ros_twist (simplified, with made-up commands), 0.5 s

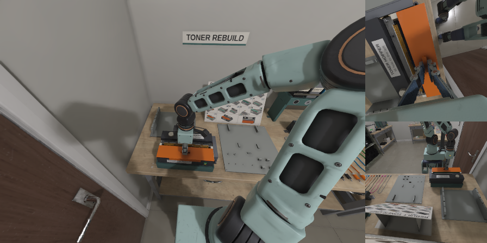R 337 156 1024, 0 1 -100, -100 0 0, 11. Base. Camera 0 140 1560, 71 6 -70, 8 -100 0

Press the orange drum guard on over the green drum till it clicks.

twist: {linear: {x: 0.000, y: 0.000, z: -0.011}, angular: {x: 0.00, y: 0.00, z: 0.00}}
gripper: {position: 0.000}
cmd_vel: {linear: {x: 0.000, y: 0.000}, angular: {z: 0.000}}
